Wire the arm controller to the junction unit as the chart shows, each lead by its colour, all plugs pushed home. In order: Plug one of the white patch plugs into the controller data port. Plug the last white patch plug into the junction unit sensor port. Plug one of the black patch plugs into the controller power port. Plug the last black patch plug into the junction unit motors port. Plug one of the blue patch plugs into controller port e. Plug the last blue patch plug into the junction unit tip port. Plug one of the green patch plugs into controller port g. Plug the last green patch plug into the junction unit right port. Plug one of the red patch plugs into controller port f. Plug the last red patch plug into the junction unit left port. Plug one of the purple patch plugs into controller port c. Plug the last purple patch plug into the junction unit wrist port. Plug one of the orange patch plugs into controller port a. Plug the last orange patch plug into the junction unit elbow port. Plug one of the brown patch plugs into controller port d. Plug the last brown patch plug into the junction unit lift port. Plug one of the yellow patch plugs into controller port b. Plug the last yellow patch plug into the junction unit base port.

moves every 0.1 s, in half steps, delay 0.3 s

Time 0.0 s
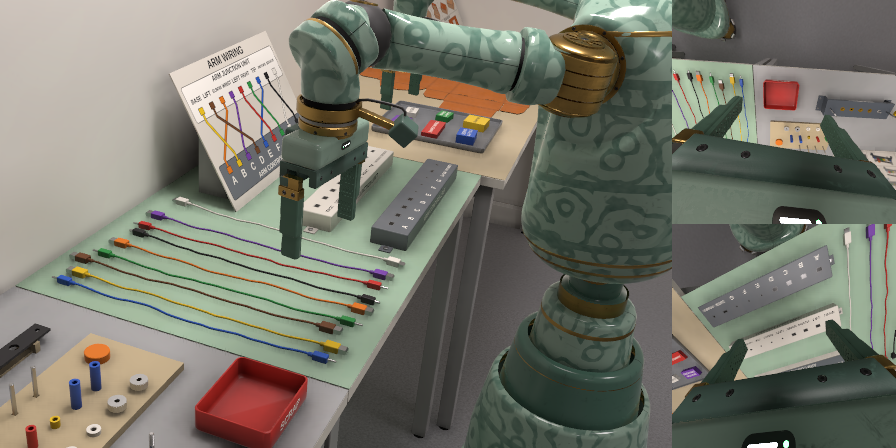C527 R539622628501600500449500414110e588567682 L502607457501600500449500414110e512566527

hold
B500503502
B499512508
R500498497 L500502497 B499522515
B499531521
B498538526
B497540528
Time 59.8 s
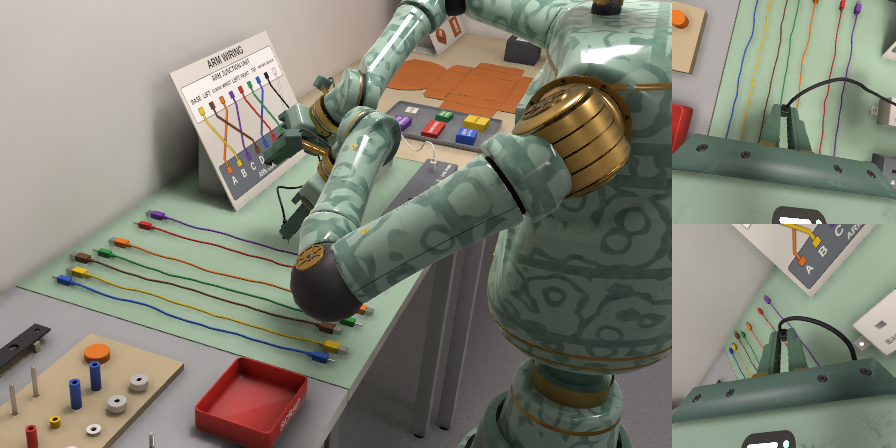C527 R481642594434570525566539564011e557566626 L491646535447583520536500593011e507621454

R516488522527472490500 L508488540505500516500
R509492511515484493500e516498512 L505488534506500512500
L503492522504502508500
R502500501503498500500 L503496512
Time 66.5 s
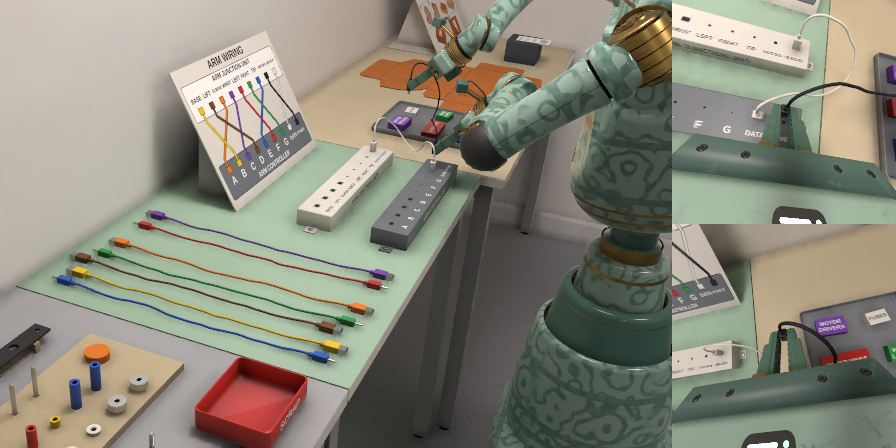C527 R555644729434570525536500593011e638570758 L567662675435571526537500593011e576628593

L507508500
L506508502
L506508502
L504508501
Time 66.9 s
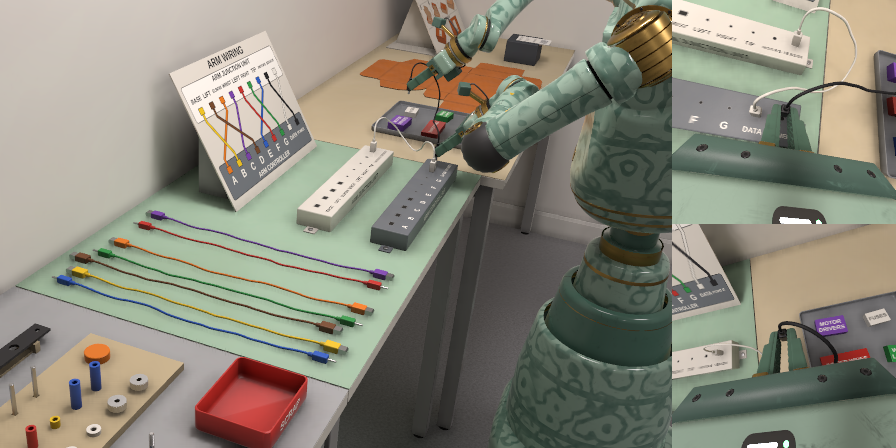C527 R555644729434570525536500593011e638570758 L568664676434571526536499593011e577629594

L503510500
L500510500
L500510500
L500510500
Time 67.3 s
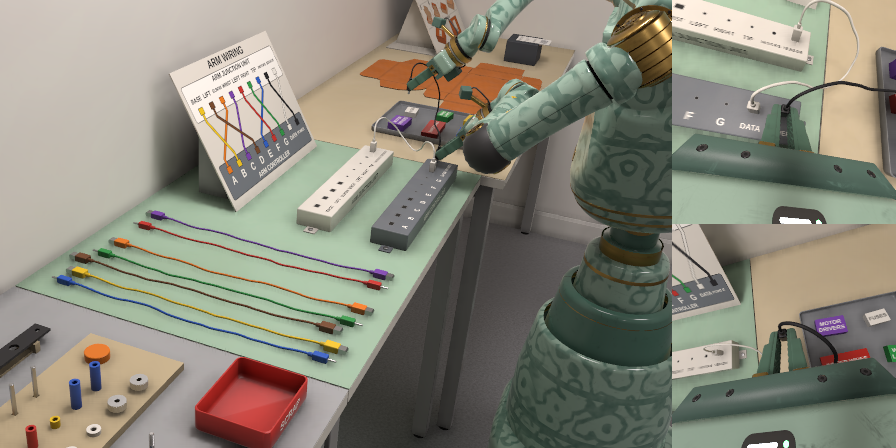C527 R555644729434570525536500593011e638570758 L569666676434571526536500593011e578629594

L500512500
L500514500
L500516500e496496502
L500518500
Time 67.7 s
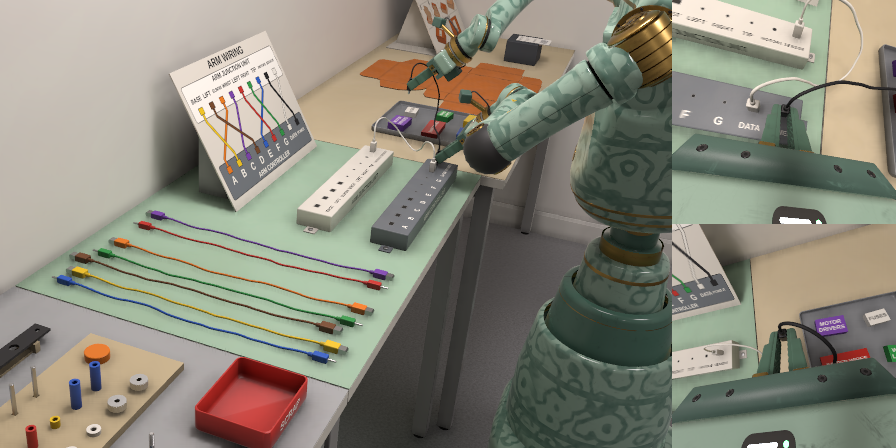C527 R555644729434570525536500593011e638570758 L569668676434570526536500593011e578629594

L500516500
L500522500
L500500500498500499500
hold
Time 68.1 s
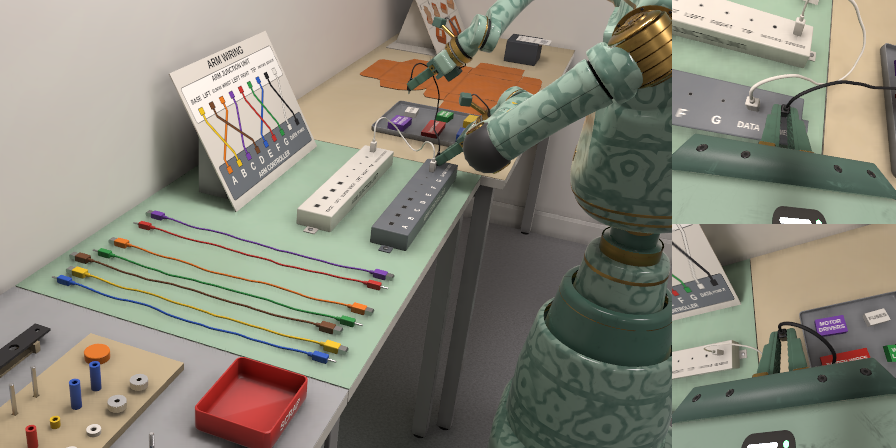C527 R555644729434570525536500593011e638570758 L569669676433570526536499593011e578629595

hold
hold
hold
hold
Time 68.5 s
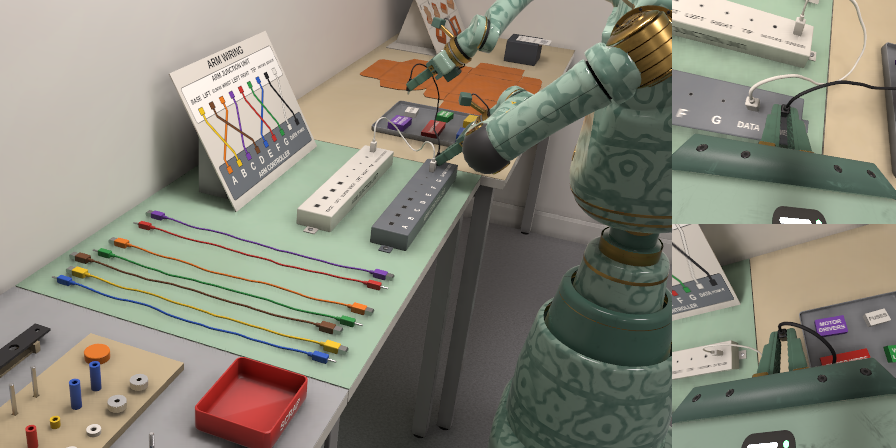C527 R555645729434570525536500593011e638571758 L569669676434570525536500593011e578629595

L502500501498500499514
L502500501498500499512
hold
hold
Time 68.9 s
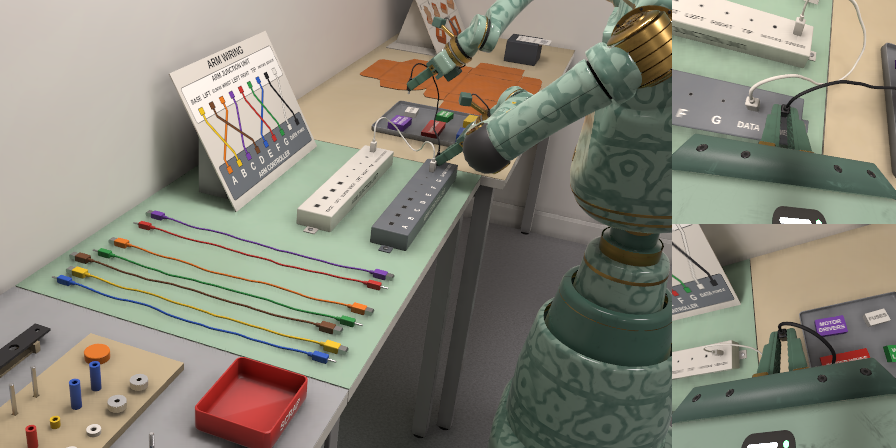C527 R555644729434570525536500593011e638570758 L569669676434570525536500593012e578629595

L501498498
L501496498
L507490498
L515478493501502498500
L517462487499502494500
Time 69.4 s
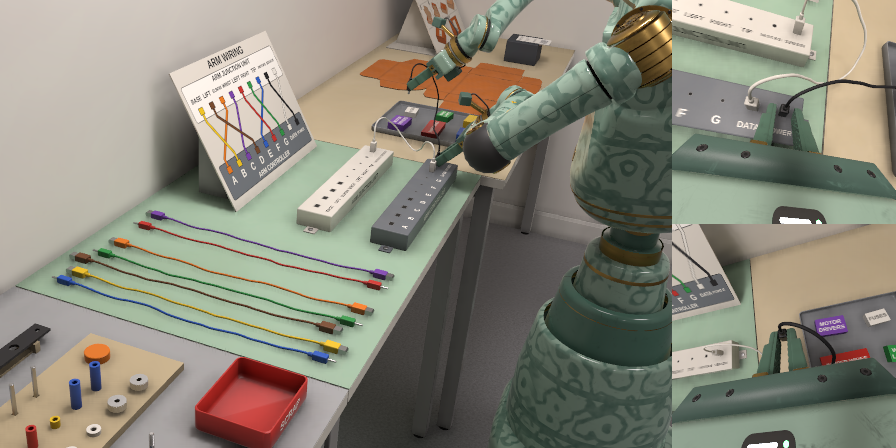C527 R555644729434570525536500593011e638570758 L569669676434571525536500593023e578629595

L517446480494500488500
L513434472491500479500
L504428464488500469500e504504495
R500500497 L492434450486500465500e471474489
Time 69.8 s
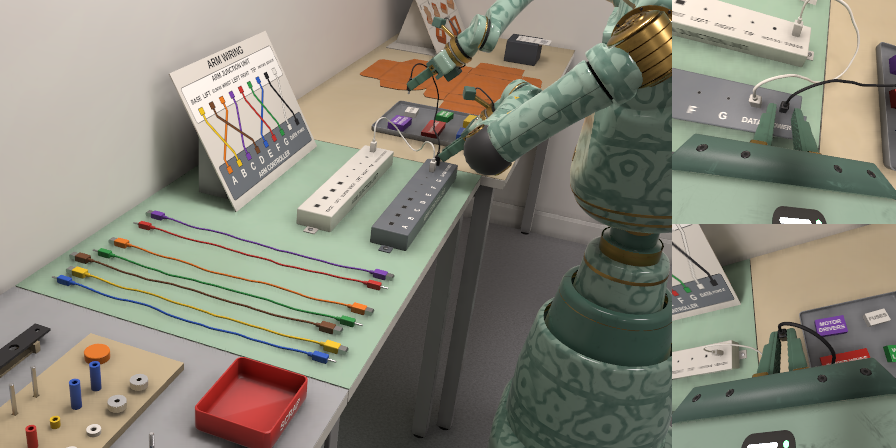C527 R555644729434570525536500593011e638570758 L572663674437573525537500593023e579631593

R499500494 L483444438486500465500e428430470
R493498482 L474460424486500468500e415408443
R484498464 L467476409486500472500e431412415
R474498441 L465484402487500473500
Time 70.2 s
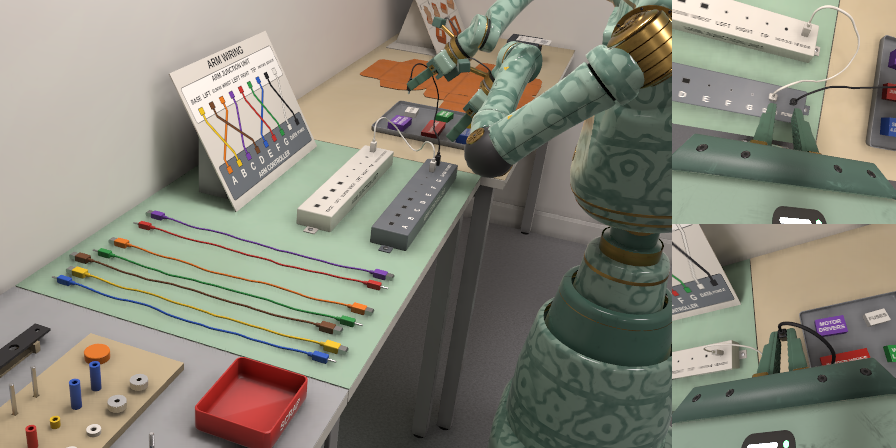C527 R555645729434570525536500593011e638571758 L573650666453586519537499593023e577629591

R465496422 L464486400490498473500
R459498410500500497500 L463486398489498475500
R457496406 L462486400489500475500
R458496405 L465486405491500476500e510476418
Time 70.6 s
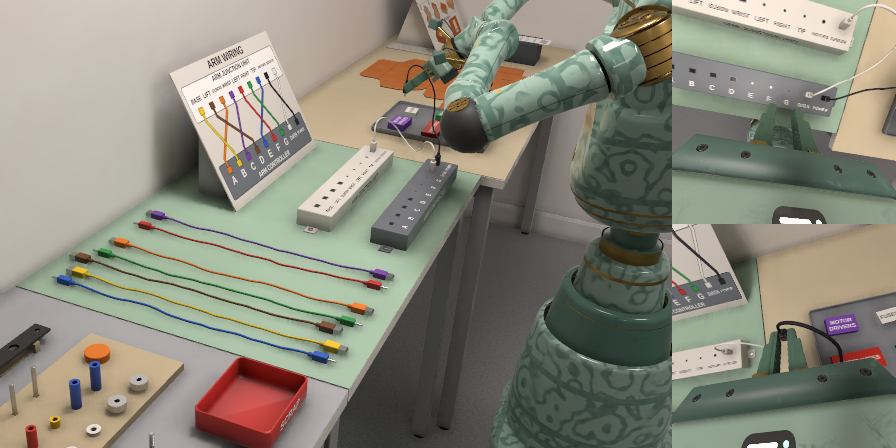C527 R551644721434570525536500593011e631571754 L566643648473596511537500593023e563612575

R458496405 L471488414491500479500
R457502409 L475492432493500482500
R459512420498500499500e454512427 L483494455495498489500
R465528440 L491496476496498495500
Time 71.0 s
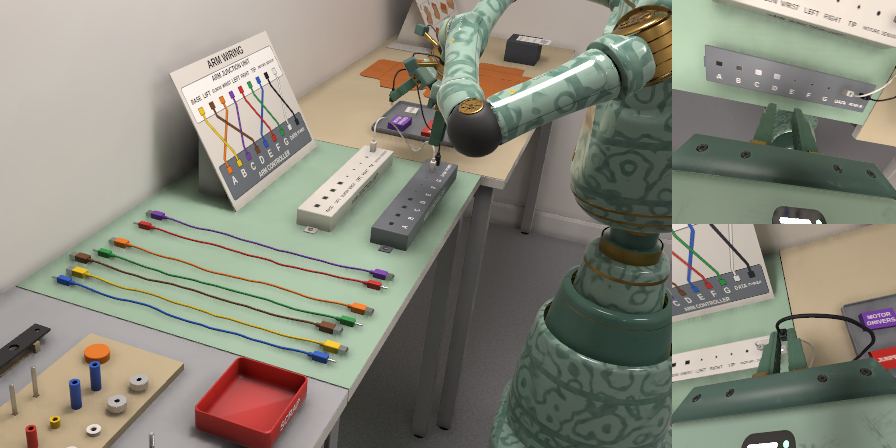C527 R542644701435571525536499593011e616572739 L558641626491600504537499593023e564606554

R471550462 L497496490497500498500
R477562483
R486564499
R494554505
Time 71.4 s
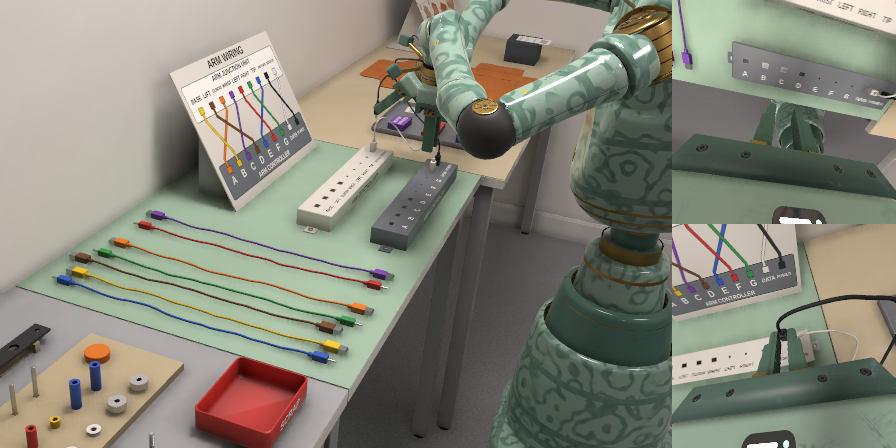C527 R532649682436572525536500593011e604578721 L554639615501600500537500593023e565602546

R499538504
R500520503
hold
R502500501
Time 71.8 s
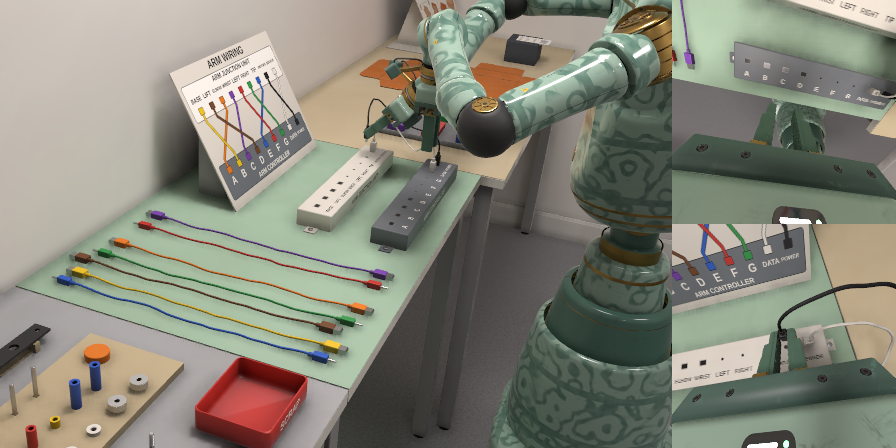C527 R529662681435572525536500593011e604587717 L554639615501600500537500593023e565602546

hold
hold
hold
R501500498
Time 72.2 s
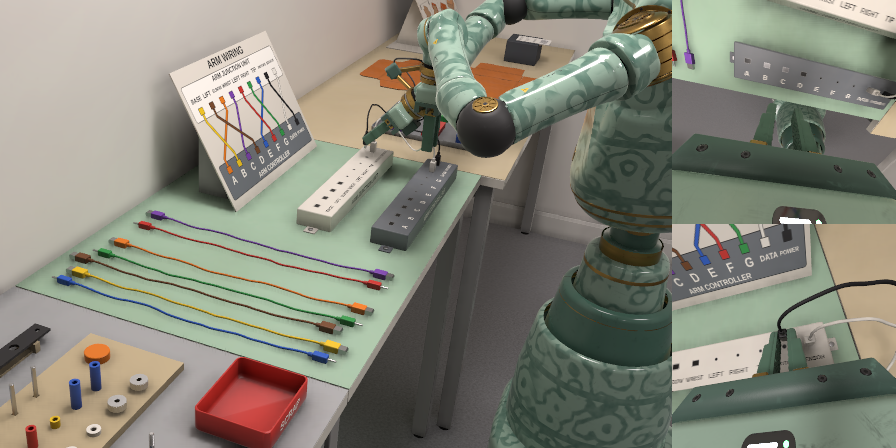C527 R529663681435572525536500593011e604587717 L554639615501600500537500593023e565602546

R504504495
R505506494
R505508494
R503508492
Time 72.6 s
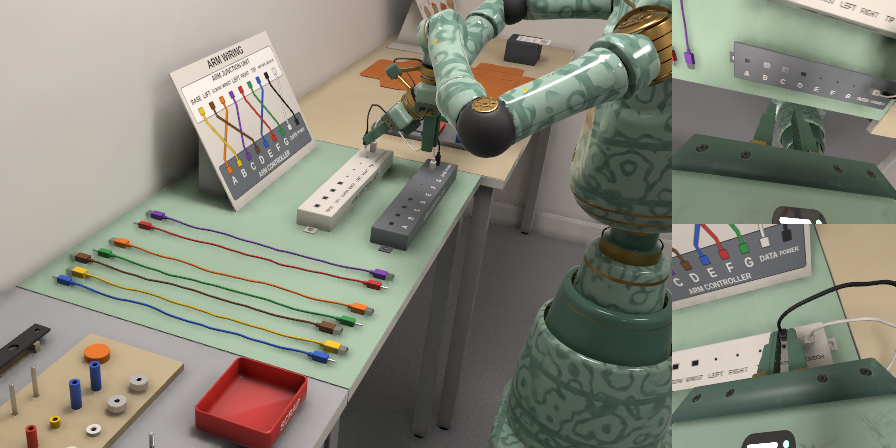C527 R529663681435572525536500593011e604588717 L554639615501600500537500593023e565602546

R503506492502502501500
R505506494
R502510497500500500500
R500510500
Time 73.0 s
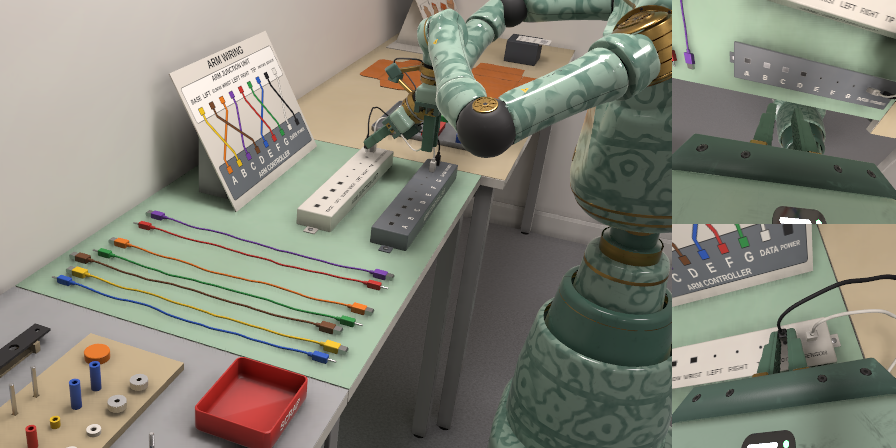C527 R529665680435572525536500593011e603589716 L554639615501600500537500593023e565602546

R502510501
R503510500
R500510500
R500512500
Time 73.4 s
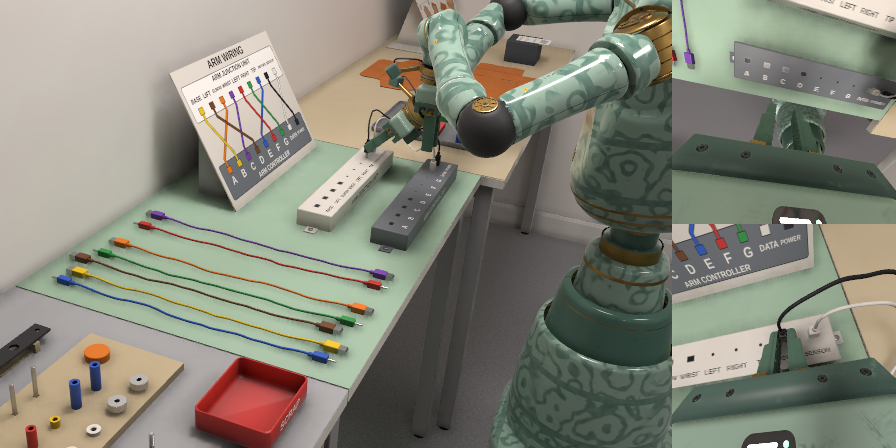C527 R530668679435572526537500593011e603591714 L554639615501600500537500593023e565602546

R500514500
R500518500
R500520500
R500500500500500500500
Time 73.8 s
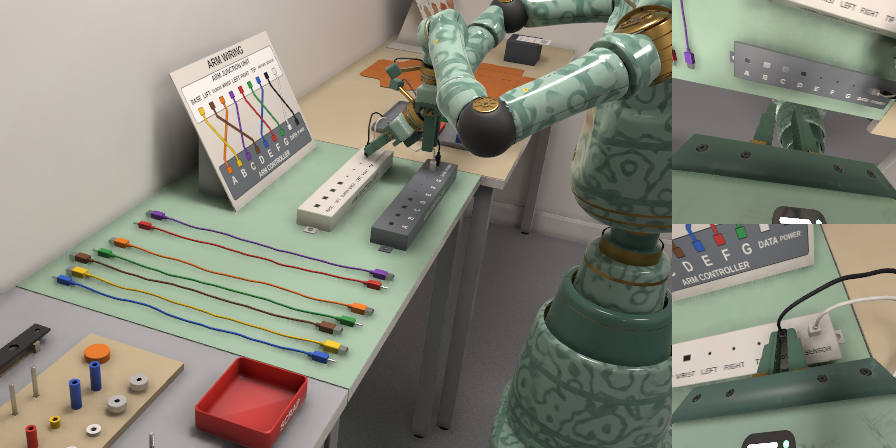C527 R530669679435571526537500593011e604592714 L554639615501600500537500593023e565602546

hold
hold
hold
hold
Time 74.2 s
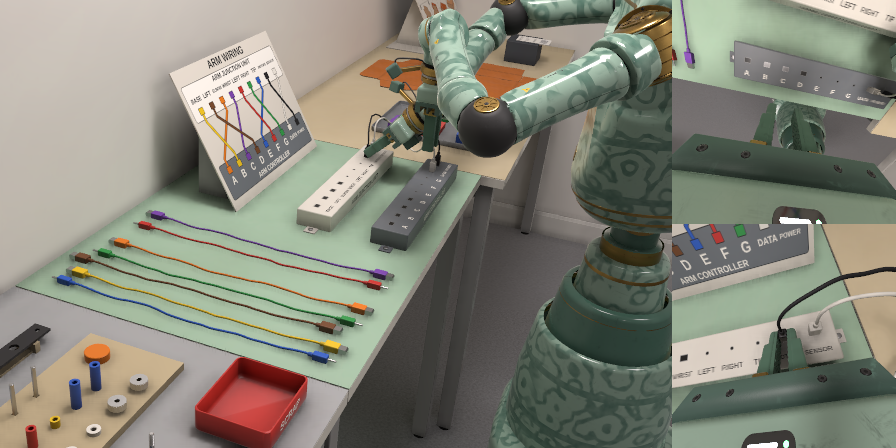C527 R530670679434571526537500593011e604593714 L554639615501600500537500593023e565602546

hold
R500500500498500499514
R500500500498500499512
hold
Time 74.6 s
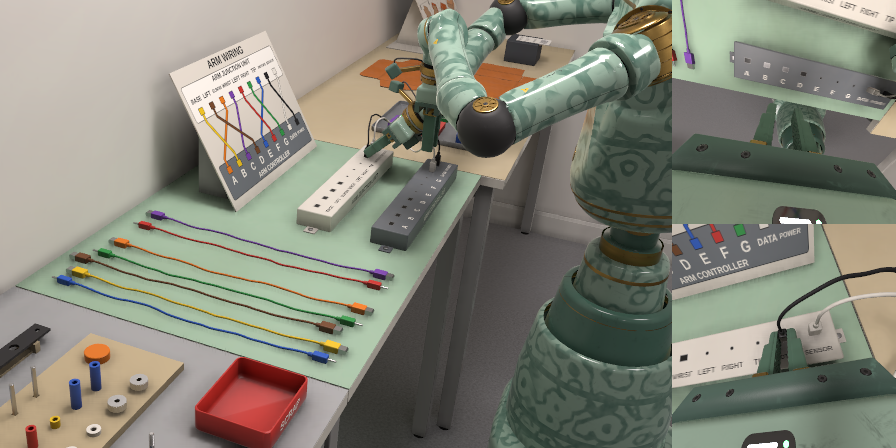C527 R530670679435571526537500593011e604593714 L554639615501600500537500593023e565602546

R503498500
R503496500
R507486498
R515476496
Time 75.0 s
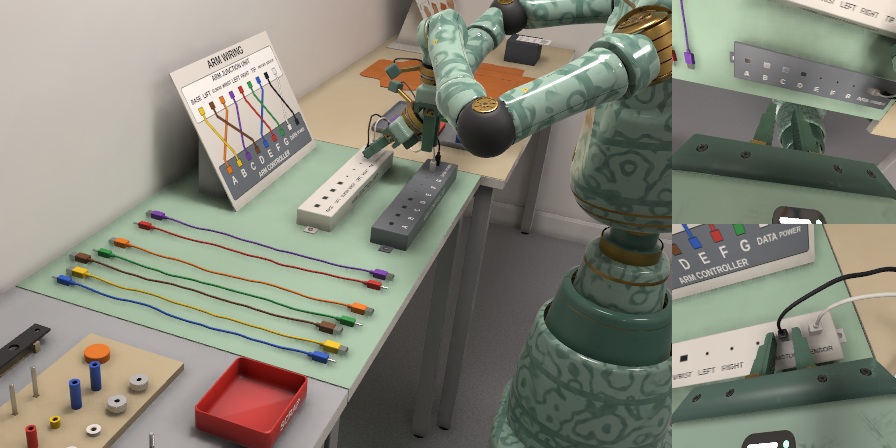C527 R530670679435572525537500593023e604593714 L554639615501600500537500593023e565602546

R521458498
R524438505
R524426518 L503500502
R524420532 L505500504
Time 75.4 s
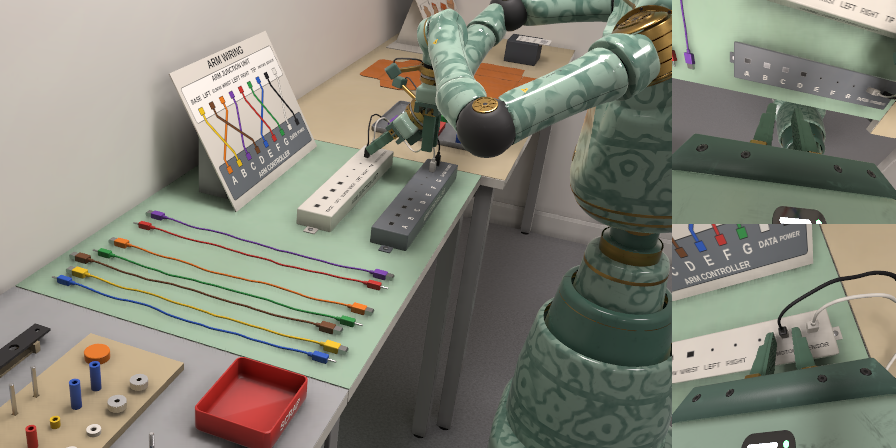C527 R533665678435572525536500593023e604589717 L554639615501600500537500593023e565602546

R528422550500500500500 L515502513498500496500
R535432568e540442571 L530506530497500490500
R543446586500500500500e555450580 L546510549495500486500
R551456599e571460586 L560512564493500482500
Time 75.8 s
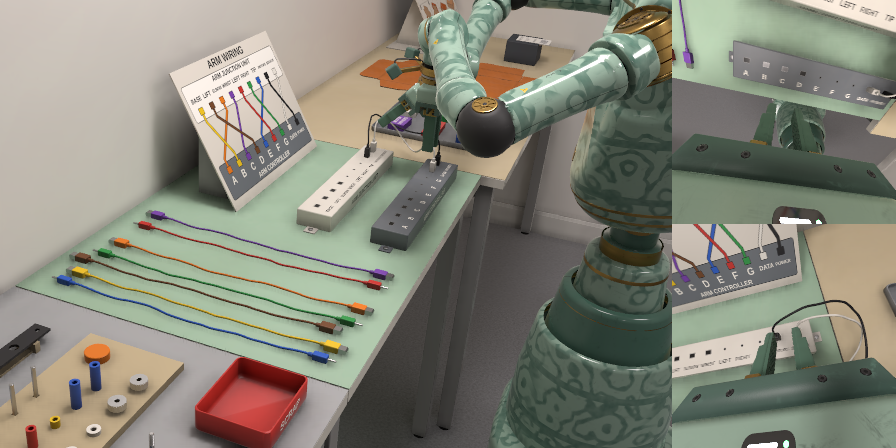C527 R537650684435571525536500593023e606580724 L555639616501600499536500593023e565602546

R555462605 L570514571493500480500
R554466602 L574514574491500479500
R548470590 L573514573493498480500
R538478570 L566512568494498481500e503518581
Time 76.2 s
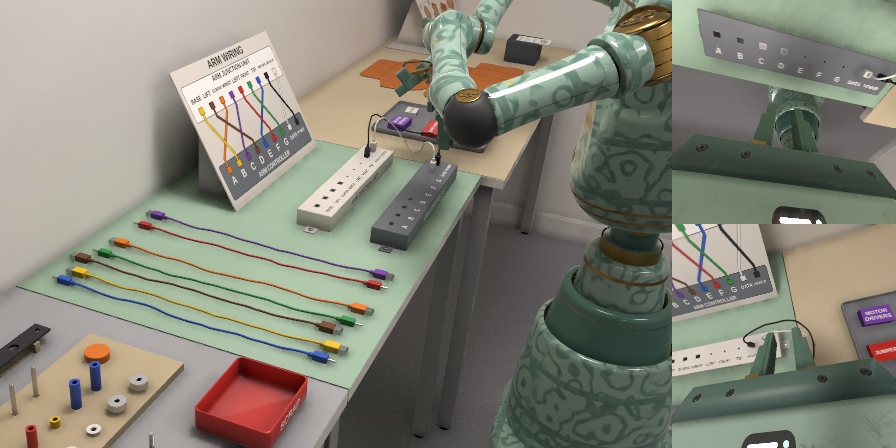C527 R547638703434571525536500593023e618570742 L566642628513599495537500593023e561603557

R524486545 L554510555495500484500
R511492523 L539508538497500488500
R504496508 L522504521
L510500507500500497500
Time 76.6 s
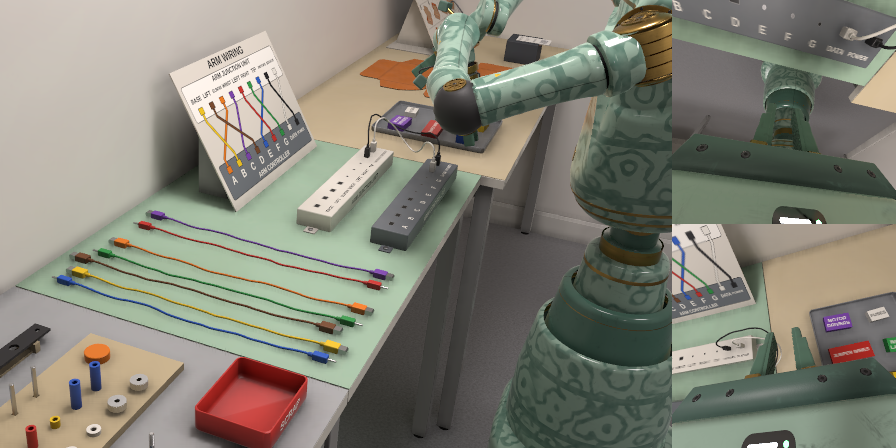C527 R557632722434571525536501593023e638566757 L582646645529595488536501593023e560605579

hold
hold
L500500500
B500503500
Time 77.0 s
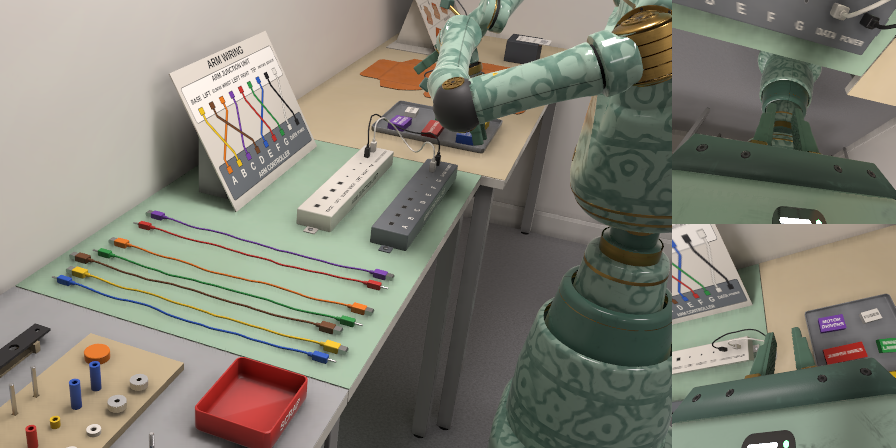C527 R558632723435571525536500593023e640565758 L585646647532594487536501593023e560606583

B501509500
B501515500
B501520500
B502526500
B503531500
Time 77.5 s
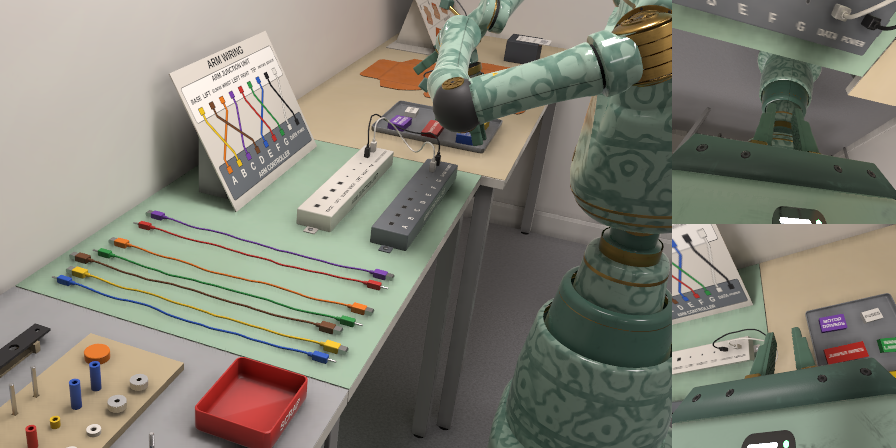C527 R556632721435571525536501593023e638565755 L584646645532594487536501593023e559606580

B503536500
B503542500
B504547500
B504550501
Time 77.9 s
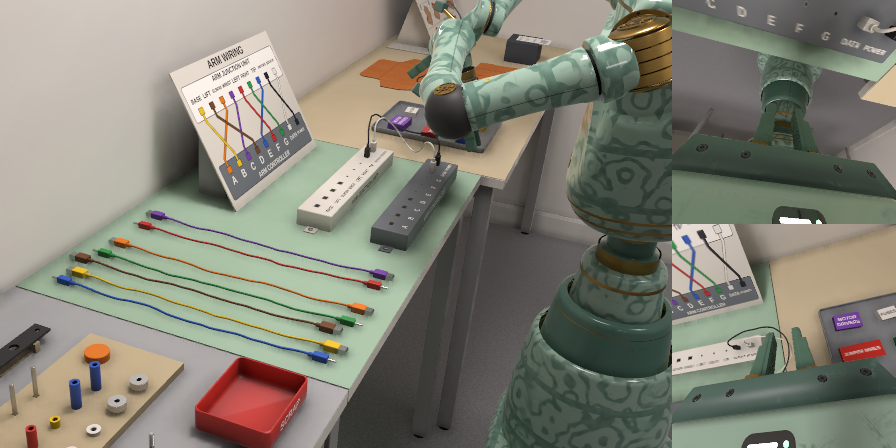C527 R552632711435571525536500593023e634565746 L580646636532594487536501593023e554606571

B504554501
B505558500
B505561500
B505563500
